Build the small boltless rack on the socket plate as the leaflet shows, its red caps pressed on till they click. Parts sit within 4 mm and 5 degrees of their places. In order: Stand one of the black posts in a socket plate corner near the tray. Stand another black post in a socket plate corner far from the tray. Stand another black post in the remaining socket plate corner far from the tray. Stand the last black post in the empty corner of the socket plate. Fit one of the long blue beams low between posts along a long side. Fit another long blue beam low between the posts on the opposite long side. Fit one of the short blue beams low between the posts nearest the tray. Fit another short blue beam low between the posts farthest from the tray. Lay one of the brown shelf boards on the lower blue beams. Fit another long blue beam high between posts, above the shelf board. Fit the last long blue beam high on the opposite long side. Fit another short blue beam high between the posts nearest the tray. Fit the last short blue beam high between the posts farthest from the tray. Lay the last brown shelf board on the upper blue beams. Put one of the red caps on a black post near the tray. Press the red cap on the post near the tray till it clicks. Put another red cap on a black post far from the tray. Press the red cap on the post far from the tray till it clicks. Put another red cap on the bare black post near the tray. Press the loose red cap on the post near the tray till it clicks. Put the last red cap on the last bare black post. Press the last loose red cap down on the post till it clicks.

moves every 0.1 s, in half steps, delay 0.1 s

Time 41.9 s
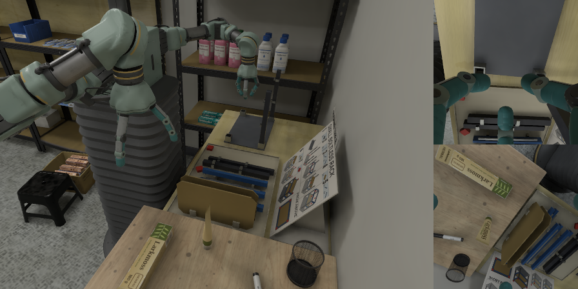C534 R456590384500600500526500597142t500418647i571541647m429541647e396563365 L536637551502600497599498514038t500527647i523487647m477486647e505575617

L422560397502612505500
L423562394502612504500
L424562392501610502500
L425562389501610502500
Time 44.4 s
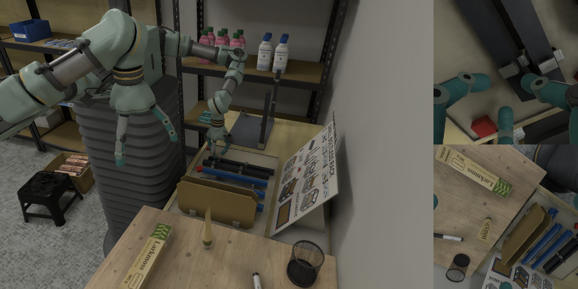C534 R456590384500600500526500597142t500418647i571541647m429541647e396563365 L504683499500600500469500405038t500527647i523487647m477486647e524595560

L494500492
hold
hold
L498498501
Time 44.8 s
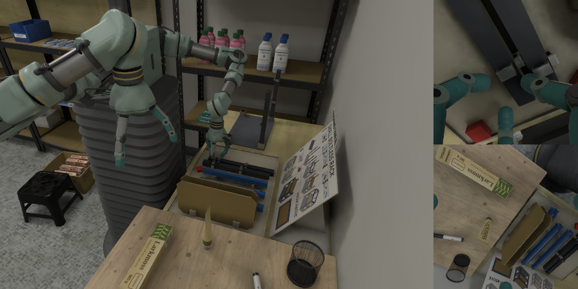C534 R456590383500600500526500597142t500418647i571541647m429541647e396563365 L504684498500600500469500405037t500527647i523487647m477486647e523595559

hold
hold
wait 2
L500498504
L502500504
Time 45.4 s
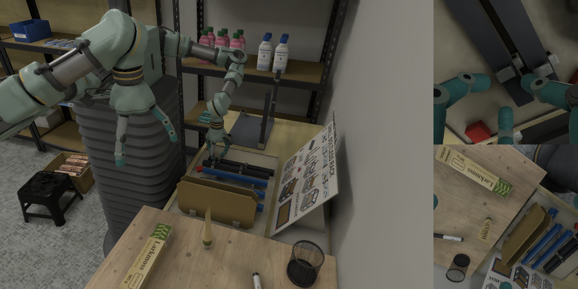C534 R456590383500600500526500597142t500418647i571541647m429541647e396563365 L504684497500600500469500405038t500527647i523487647m477486647e523596559

hold
hold
hold
L501498506500504500500
L503502512497508499500
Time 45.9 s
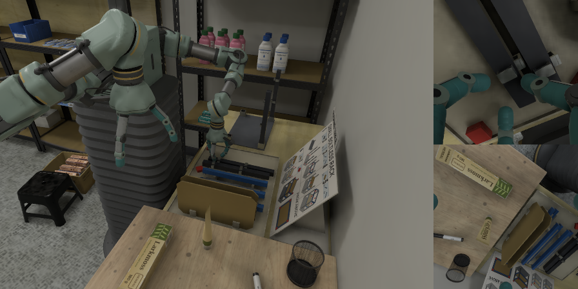C534 R456590384500600500526500597142t500418647i571541647m429541647e396563364 L504684498500600500469500405038t500527647i523487647m477486647e523596559

L505508515497510499500
L503516516500508500500
L502524514500506500500
L502532514503504501500t500495500i496502500m503502500
